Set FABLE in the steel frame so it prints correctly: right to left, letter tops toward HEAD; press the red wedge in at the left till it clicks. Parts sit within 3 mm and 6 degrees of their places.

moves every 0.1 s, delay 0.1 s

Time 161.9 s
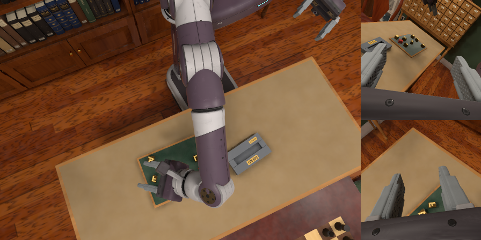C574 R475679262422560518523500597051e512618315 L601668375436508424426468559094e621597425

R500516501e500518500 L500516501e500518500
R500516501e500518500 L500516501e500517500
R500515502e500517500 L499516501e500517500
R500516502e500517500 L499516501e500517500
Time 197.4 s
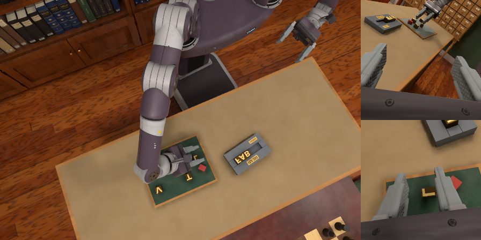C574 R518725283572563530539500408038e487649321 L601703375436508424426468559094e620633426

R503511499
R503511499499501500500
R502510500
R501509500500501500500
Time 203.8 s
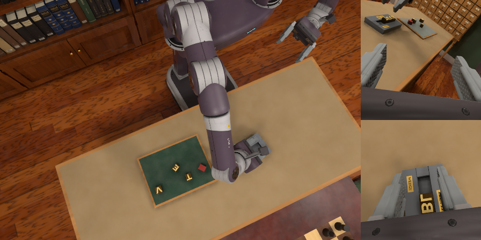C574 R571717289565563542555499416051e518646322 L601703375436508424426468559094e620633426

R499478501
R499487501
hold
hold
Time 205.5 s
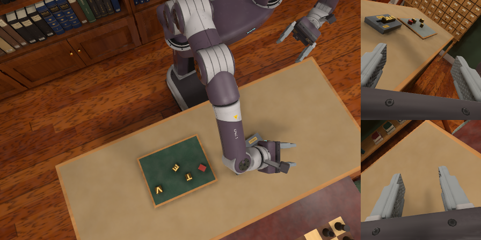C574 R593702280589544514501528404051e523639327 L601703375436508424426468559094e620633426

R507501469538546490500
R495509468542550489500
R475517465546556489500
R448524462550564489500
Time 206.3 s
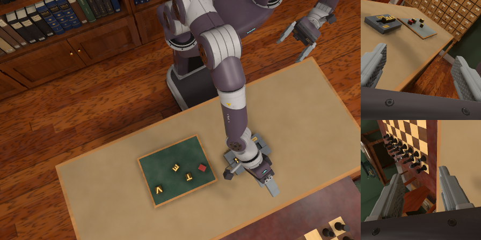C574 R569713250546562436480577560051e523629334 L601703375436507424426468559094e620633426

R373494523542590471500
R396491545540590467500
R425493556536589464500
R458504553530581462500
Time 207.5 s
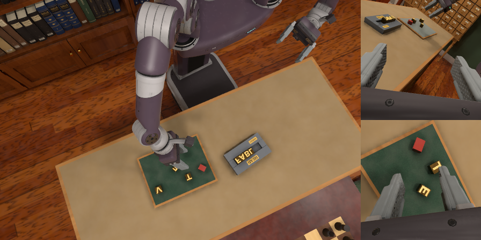C574 R503714275547585475496474404051e488615337 L601703375436508424426468559094e620633426

R489491494507530481500
R489491494506524485500
R491493495504518488500
R494495496502512492500
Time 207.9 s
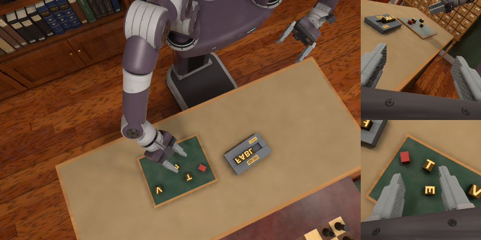C574 R499711272555574461449493414051e483616338 L601703375436508424426468559094e620633426

R497497498501507495500
R499498500
hold
hold
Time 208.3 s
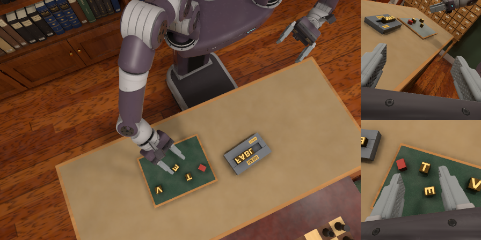C574 R497710271556571456438500421051e481616339 L601703375436508424426468559094e620633426

R500505501
R500512500
R500518498
R500522497
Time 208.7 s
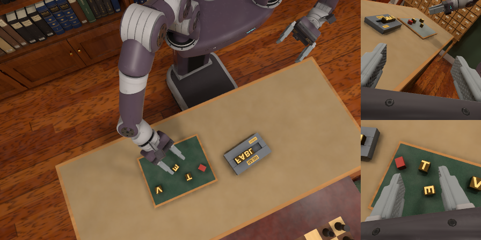C574 R497713271556571457439500421051e481618338 L601703375436508424426468559094e620633426

R500524498
R500523498
R500519498
R500515499
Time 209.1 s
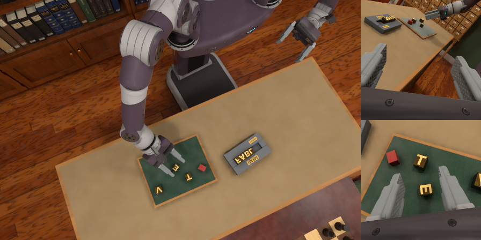C574 R497723269556571457439501421051e479625333 L601703375436508424426468559094e620633426

hold
R500502501
hold
hold
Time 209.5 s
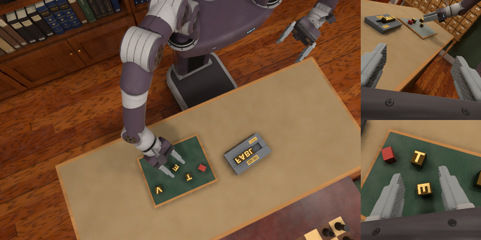C574 R497727269556571457439500421051e479628331 L601703375436508424426468559094e620633426

R500503501500500501491
R500508501500501501485
R500513501
R499515501
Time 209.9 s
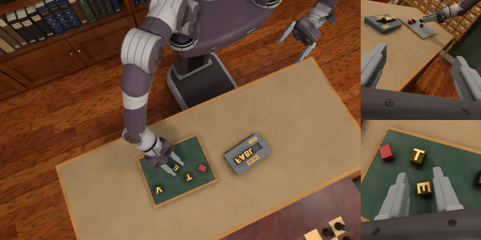C574 R497729269555571456438500422036e479629330 L601703375436508424426468559094e620633426

R499513501499500500500
R500509501
hold
R500500501
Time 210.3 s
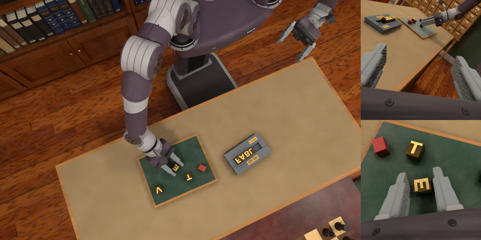C574 R497734269555571456438500421036e478633328 L601703375436508424426468559094e620633426

hold
hold
R500499501500500500464
hold
hold
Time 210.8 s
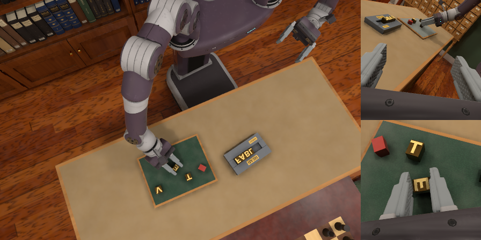C574 R497735269555571456438499422025e478633328 L601703375436508424426468559094e620633426

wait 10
R500496501
R500489502
R501482502500501500500
R504478502501502500500
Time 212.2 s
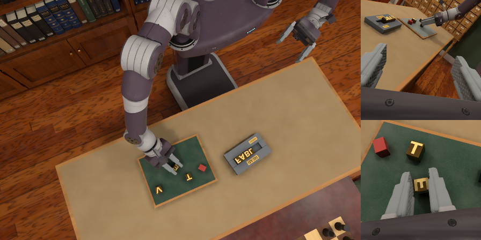C574 R497733269555571456438499422025e478632329 L601703375436508424426468559094e620633426

R510478502501506500500
R516482503501510501500
R521487504501514502500
R524491505503517502500
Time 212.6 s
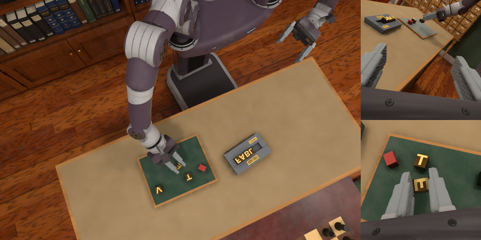C574 R501725270550572452431500427025e483624333 L601703375436508424426468559094e620633425

R525493506504518502500
R525495506504518502500
R526496507503519502500
R526496507503519502500
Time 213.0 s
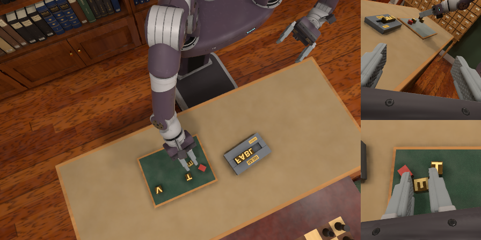C574 R511722272535576445415500447025e495618339 L601703375436508424426468559094e620633425

R526496507503519501500
R526496506502519500500
R526497507501519499500
R526498508500519499500e514536547
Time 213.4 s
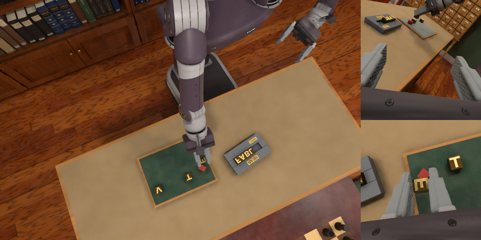C574 R522721275517579441404499472025e507618348 L601703375436508424426468559094e620633425

R528499510500521499500
R530497506497526500500
R533493500493529501500e530508503
R532493501492526500500e530506497
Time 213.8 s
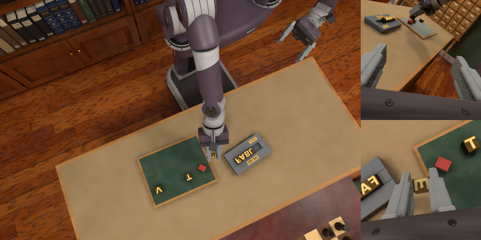C574 R531722279503581442400499494025e512627360 L601703375436508424426468559094e620633426

R528499506496521499500e528507495
R525502508498519499500e527510494
R525502508498519500500e529511493
R525501508498519501500e530512491
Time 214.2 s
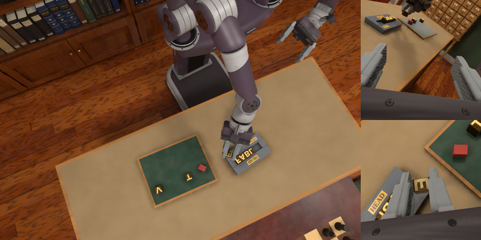C574 R543721280481576437404499528025e524630358 L601703375436508424426468559094e620633425

R525502508498519501500
R525503508498519500500
R525503508498519500500
R525503508498519501500
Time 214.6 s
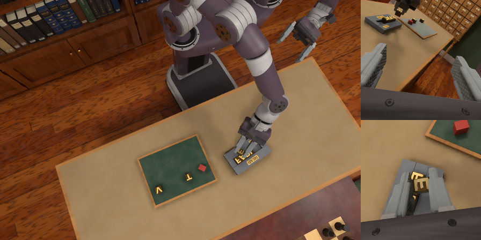C574 R553722283465573442414499551025e537636355 L601703375436508423426468559094e620633426

R525504508499519501500
R525505508499518500500
R522505508499516500500
R517504507499513500500
